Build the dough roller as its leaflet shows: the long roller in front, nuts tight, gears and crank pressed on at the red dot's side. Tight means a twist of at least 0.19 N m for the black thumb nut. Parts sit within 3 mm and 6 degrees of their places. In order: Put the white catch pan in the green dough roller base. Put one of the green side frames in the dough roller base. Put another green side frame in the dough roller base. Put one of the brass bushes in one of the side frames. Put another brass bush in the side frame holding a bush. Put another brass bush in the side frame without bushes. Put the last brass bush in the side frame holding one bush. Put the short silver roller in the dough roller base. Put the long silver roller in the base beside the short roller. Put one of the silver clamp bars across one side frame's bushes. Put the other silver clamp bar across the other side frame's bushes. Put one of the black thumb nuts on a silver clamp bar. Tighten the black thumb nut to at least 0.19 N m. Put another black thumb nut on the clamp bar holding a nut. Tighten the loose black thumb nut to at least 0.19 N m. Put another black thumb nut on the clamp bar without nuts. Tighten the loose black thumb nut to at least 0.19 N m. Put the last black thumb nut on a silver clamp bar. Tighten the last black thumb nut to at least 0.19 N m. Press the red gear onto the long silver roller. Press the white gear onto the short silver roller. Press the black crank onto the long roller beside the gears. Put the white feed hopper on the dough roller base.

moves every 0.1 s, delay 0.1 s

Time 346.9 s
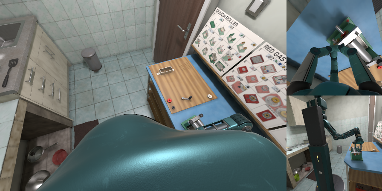C561 R615671266501600500434501575000t500494651i505503652m495503651e542630261

R496497504500495500500t500512492i484491488m514492490
R500491499500488500500t500499497i498499495m502499496
R503489498500483500500t500484500i513507500m487507501
R504493500500481500500t500481500i518511501m483510502
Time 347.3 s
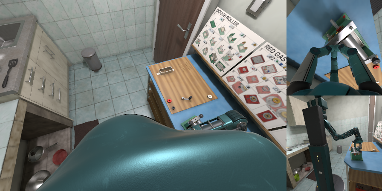C562 R611670268500600500428501569000t500493651i506504652m493504651e538631261

R505499501500480500500t500483502
R506501502500480500500t500493501i509505501m492505501
R506501501500480500500i502501500m498501500
R505500501500481500500
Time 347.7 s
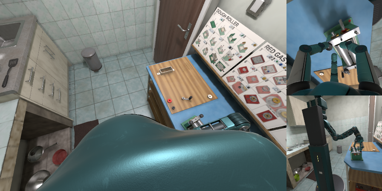C562 R614668269500600499412501547036t500474652i523513653m478513653e538632259

R505500500501481500500t500501500
R505500501501480500500
R505501501500480500500t500501500i499499500
R505501501500481500500m501499500
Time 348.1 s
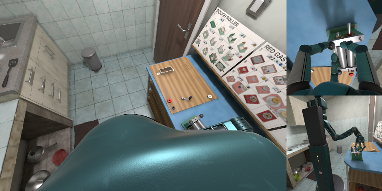C562 R616668269500600500402500520036t500474652i523513652m477513652e538632257

R504503501500485500500t500501500
R502508500i499499500
R500510500
R500509500501500500500
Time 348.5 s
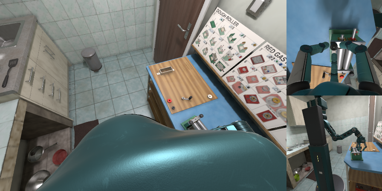C562 R617670269500600499400500500033t500475652i522513652m478512652e538632256

hold
R500502500
hold
hold
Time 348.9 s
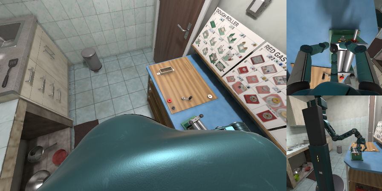C562 R617672270500600500400500500033t500475652i521512652m479512652e538632256

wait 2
Rt500504500i496498500m504498500
R500501500499504500500
R500501500499523500500t500504500i496498500m504498500
R500501501500544500500t500504500i496498500m504497500
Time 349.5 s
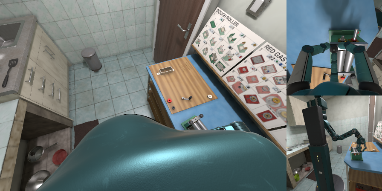C562 R617673270500600500400500505026t500479652i518510652m481511652e538632256

R500499501500556499500t500504500i496498500m504498500
R500500500500558499500t500501500i499499500m501499500
R500500500500559500500t500509496i489494494m512493494
R500500500500559500500t500517491i479488487m522487486
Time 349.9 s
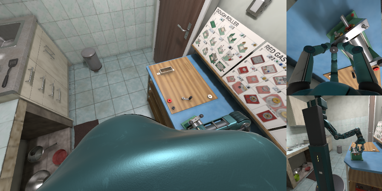C562 R617673269500600500432500573021t500481653i516509653m483510653e542628261

R500499500499559500500t500520489i477487484m525486483
R500499499499555500500t500514493i483490490m518489489
R500498499500535500500t500504498i495497497m506497497
R500498499500514500500t500499501i501501501m499501501
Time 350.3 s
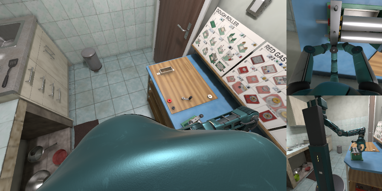C562 R617673270501600499504501600018t500482652i514508651m485509652e554617266

Rt500498500i501501500m498501500
Rt500498500i502501500m498501500
Rt500497500m498501500
Ri502501500m498501500
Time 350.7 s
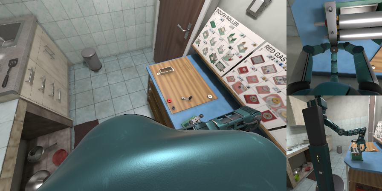C562 R617673270501600499510501600024t500479652i517510652m482511653e556614267

R500500500
R500500500500496500500i502501500
R500500500500477500500i502501500
R500500501500456500500
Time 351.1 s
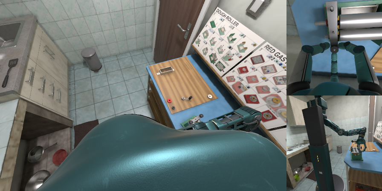C562 R617672270500600499505501600028t500477653i518511652m480511653e556615267

R498501500500444500500
R499500500500441500500
R499500499500441500500
R500500499500441500500
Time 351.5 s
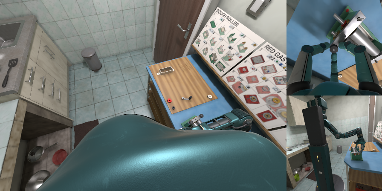C562 R618672270500600500433500574029t500477653i520511652m480512653e546626263

R500500499500442500500
R500500499500445499500
R500500499500465499500
R500500499500486499500
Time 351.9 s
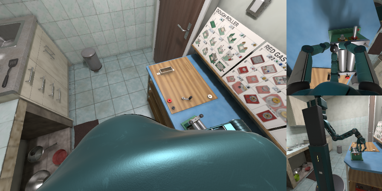C562 R617673270500600500400500505029t500477653i520511652m480512653e538632257

hold
Rt500503500i498499500m503498500
Rt500505500i496498500m505497500
Rt500505500
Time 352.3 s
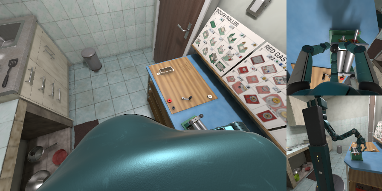C562 R618672270501600500400501500027t500479653i519511652m481511653e537632256

Rt500504500i496498500m504498500
Rt500503498i496498498m505497497
Rt500509495i489493494m513492492
R499500500500503501500t500515492i482490489m520489488
R499500500500523501500t500512494i486492492m516491491
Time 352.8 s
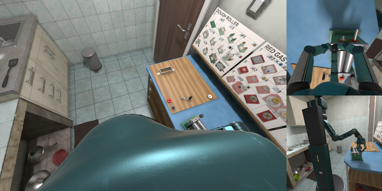C562 R618673270501600500400501500020t500482652i516509652m484509652e537632256

R499500500500544500500t500513494i484491491m517490490
R499499500500556500500t500516492i482489489m520488488
R499499500500559500500t500518490i479488486m523486485
R500499500500559500500t500521489i477487485m525485483
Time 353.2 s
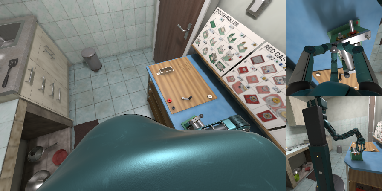C562 R617673270500600500413500549018t500482652i515508651m485509652e540630260

R500499500499559500500t500520489m525485483
R500499500499559500500t500518491i480488488m522487486
R499499500500555500500t500511495i487492493m514491492
R499499499500535500500t500504499i495497498m505497498
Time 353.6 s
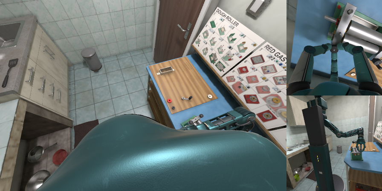C562 R617673270500600500478500598018t500483652i515509651m485509652e551620265

R499499499500514500500t500499500i500500499m499500500
R499499500500503500500t500499500i500500499
Rt500498499i501500499m499501499
Rt500498500i501501500m499501500
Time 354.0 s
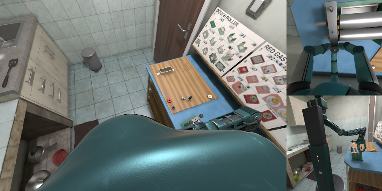C562 R617673269501600500509500600022t500481652i516510651m483510653e556615266

Rt500498499m499500499
Rt500498500
R500500500500496500500t500499500
R500500500500477500500i501501500m499501500
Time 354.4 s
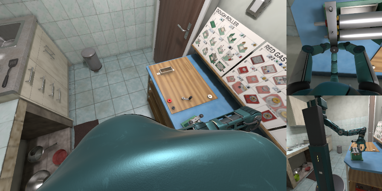C562 R617673270500600500510500600025t500479651i517510651m482511652e556615266

R500500501500455500500t500499501i502501501
R499500500500444500500i502501501
R499500499500442500500t500499501m499501501
R499500499499441500500t500499500
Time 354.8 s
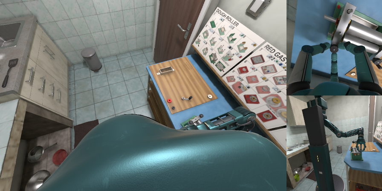C562 R618673270500600500450500587028t500478652i519511652m481511652e545626263

R500500499499441500500
R500500499500442500500
R500500499501445499500i501501500
R500500499501464499500
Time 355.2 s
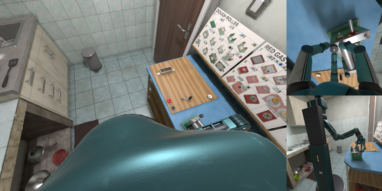C562 R617673270499600499405500531029t500477652i519511652m480512653e539631258

hold
R500500500500498500500
Rt500502500i498499500m503498500
Rt500505500i496498500m505497500
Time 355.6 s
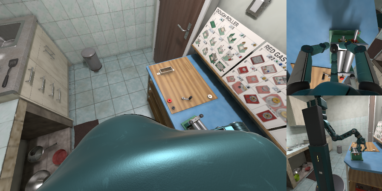C562 R618672270501600500400501499030t500477652i520512652m480512653e538632256

hold
Rt500505500i496498500m504497499
Rt500501500i499499500m502499499
Rt500507496i491495495m511494494
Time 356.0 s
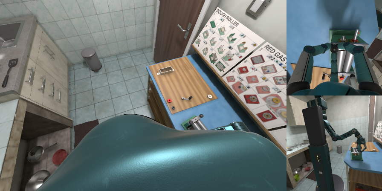C562 R618672270501600500400501500022t500481653i517510653m483510653e538632256

Rt500512494i484491491m518490490
Rt500513493i483490490m519489489
R499499499500504500500t500513493
R499499499500523500500i483490490m519489489
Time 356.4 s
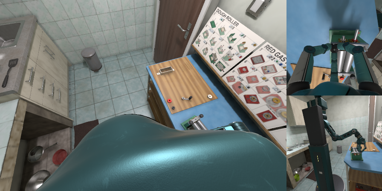C562 R617673270500600500400500500018t500483651i515509652m485509652e537632256

R499500499500544500500t500515493i481489489m520488488
R499500500500556500500t500517491i478488486m523487485
R499499500500559500500t500519490i476486484m525485483
R499499500500560500500t500520489i475485483m526485482
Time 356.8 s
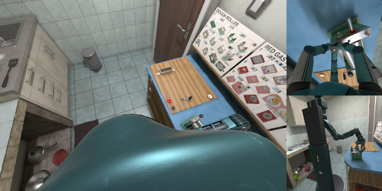C562 R618673270500600500418500557018t500483651i515509651m486508652e540630259

R499499500500560500500
R499499500500560501500
R500499501499556500500
R501499500499537500500i477487484
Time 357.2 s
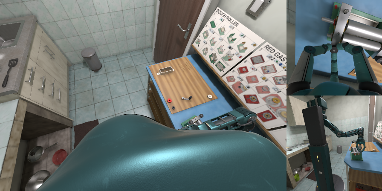C562 R617673270501600501486499599017t500484651i514508651m484509652e551621265

R501499499499516501500
Ri478487485m525485483
R499499498
hold
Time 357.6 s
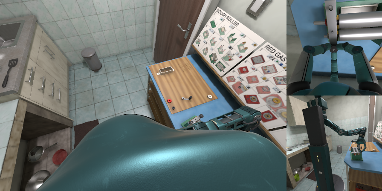C562 R617673270500600499508501600017t500482652i514508651m486508652e556615266

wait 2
Rt500511495i488493494m513492493
Rt500501500i499500500m501500500
Rt500499500i501500500m499500500
Rt500499500i501501500m499501500
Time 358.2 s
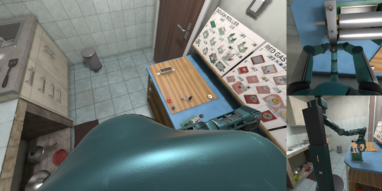C562 R617673270500600499508501600019t500481652i514508651m485509652e556614266

Rt500498499i501501499m499500499
Rt500498500
Rt500499500m500500499
hold
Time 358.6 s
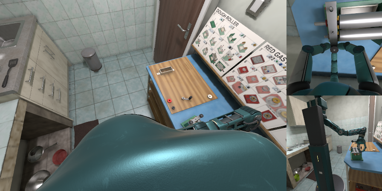C562 R617673269500600499509501600025t500478652i517510651m482510652e556614267

R499496501
R499491501
R497487505500496500500t500499500i501501500m500500499
R492485512500490499500
R487488519500485499500t500498500i502501501m497502500
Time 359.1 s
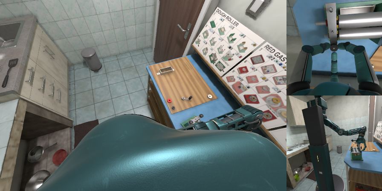C562 R617670270500600499507501600025t500478652i517510651m482510652e556615267

R482494521500484499500i503501501m497502501
R480498521500485499500
R478499521500486498500i502501501
R479499521500486499500
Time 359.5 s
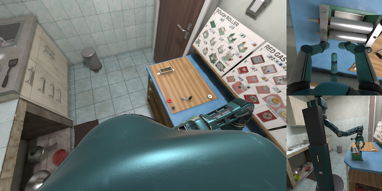C562 R611666278502600500486501599030t500477652i519511652m480512652e548621270

R478500521500486499500
R479499522500487499500t500499501
R478499522500488499500
R478499522500488500500
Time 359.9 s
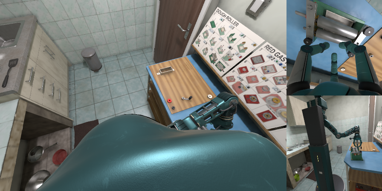C562 R602666287504600500467501595031t500476652i521512653m479512652e539627272

R477500521500488501500
R477500522500487501500
R475503523500487501500
R475504524500488501500
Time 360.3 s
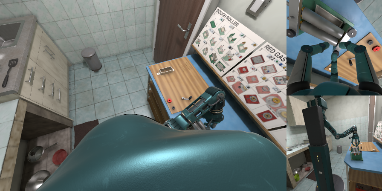C562 R593666296504600501451502587031t500475653i521512653m479512652e532631274

R476504522499490501500
R477505522499490502500
R475508523499490503500
R475512523500490503500
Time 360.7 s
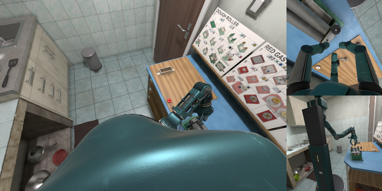C562 R583667306503600500438502578031t500475653i521512653m479512652e526633276

R477515521500489501500
R479516519500489500500
R481516519500489500500
R482516519501489501500
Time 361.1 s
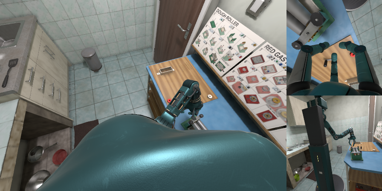C562 R573673315501600499427501568031t500475653i521512653m479512652e520634278

R482517519501489500500
R481517519500489500500
R479518520500488500500
R482515518500489500500
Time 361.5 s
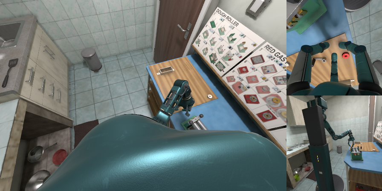C562 R565680323500600499417501556031t500475653i521512653m479512652e515636278

R486512514501492500500
R492507508501495500500
hold
hold
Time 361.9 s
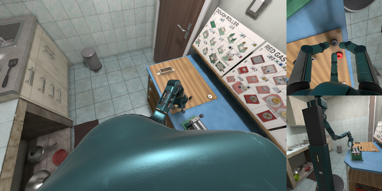C562 R559685328501600500411501545032t500476653i521512653m479512652e512636279

R500500500
hold
hold
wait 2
R500504500
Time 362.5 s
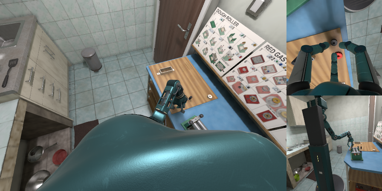C562 R559685329501600500410500544032t500476653i521512653m479512652e512636279

R500510500
R500519500500500501500
R500523500
R501520500
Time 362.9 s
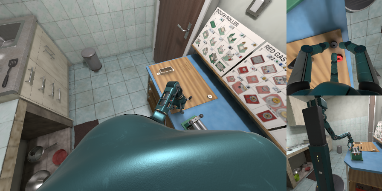C562 R559691329500600500410500545032t500476653i521512653m479512652e512636279

R500514500
R500507500
hold
hold
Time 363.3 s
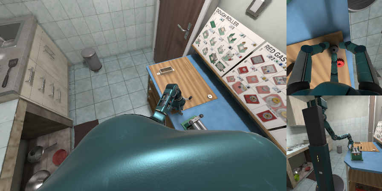C562 R559696329500600500410500544031t500476653i521512653m479512652e512636279

Rt500504500i497499500m502499500
Rt500509500i493496500m507496500
Rt500505500i497498500m503498500
Rt500505497i493496497m507496497
Rt500509495i488493493m512493494
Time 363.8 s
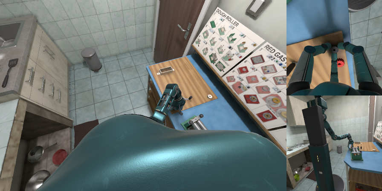C562 R559696329500600500410500544022t500481653i517510653m483510653e512636279

Rt500513493i483490490m516491491
Rt500512495i484491492
Ri485491492m514492492
hold
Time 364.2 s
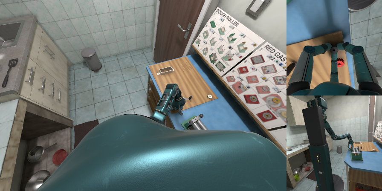C562 R559696329500600500410500544018t500482652i515509651m485509651e512636279

Ri486491492
hold
hold
R500496500
R500492500
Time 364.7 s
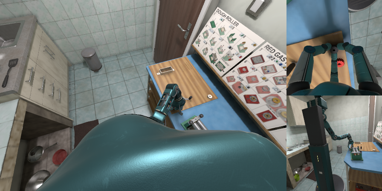C562 R559696329500600500410500544018t500482652i515509652m485509651e512636279

R500487500
R500485499
R500486500
R500489500
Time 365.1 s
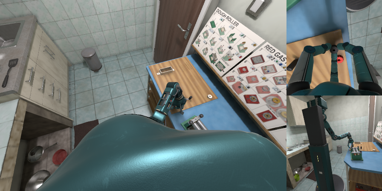C562 R559690329500600500410500544018t500482652i515509652m485509651e512636279

hold
R500498500i486491492m513491493
Ri486491492m513491493
Ri486490492m513491493
R500499500i486490492m513491492
R500495500i487490492m513491492e500495500
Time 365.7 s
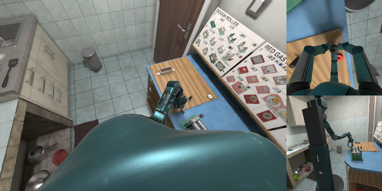C562 R559688329500600500410500544018t500482652i515509652m485509651e512636279

R500488500i487490492m513491492e500487500
R500480500t500513494i487490492m513491493e500480500
R500474500i487490492m513491493e500477501
R500471500i487490492m513491493e500477501
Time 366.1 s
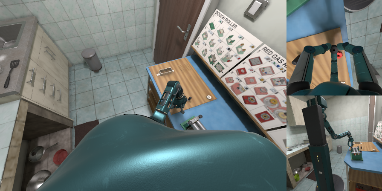C562 R559688329500600500410500544018t500482652i515509652m485509651e512636279

R500474500i487490492m513490493e500478501
R500478500i487490492m513490492e500479500
R500481500i487490492m513490492e500479500
R500483500i487490492m513490492e500479500
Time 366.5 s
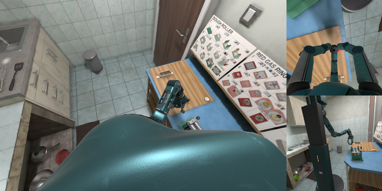C562 R559686329500600500410500545018t500482652i515509652m485509651e512636279

R500490500i487490492m513490492e500483500
Ri487489492m513490492
Ri487489492m513490492
Ri487489492m513490492
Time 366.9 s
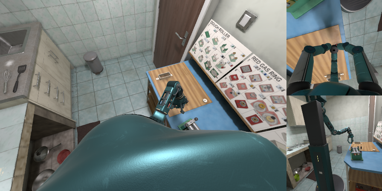C562 R559689329500600500410500544018t500482652i515509652m485509651e512636279

R500499500i487489492m513490492
Ri487489492m512490492
R502498496i487489492m512490492
R505497490500499500500i487489492m512490493
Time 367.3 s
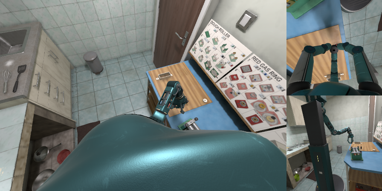C562 R559688329500600500410500544018t500482652i515509652m485509651e512636279

R509496483500498500500i487489492m512490493
R512495477500497500500i487489492m512490493
R514494473500497500500i487489492m512490493
R514494472500497500500i488489492m512489493
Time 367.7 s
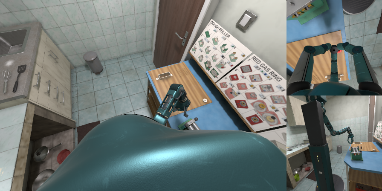C562 R563687321500600500409500542018t500482652i515509652m485509651e512638275

R515493473500496500500i488489492m512489493
R515493473500496500500i488489492m512489493
R515494473500497499500i488489492m512489492
R514494472499497499500i488489492m512489492
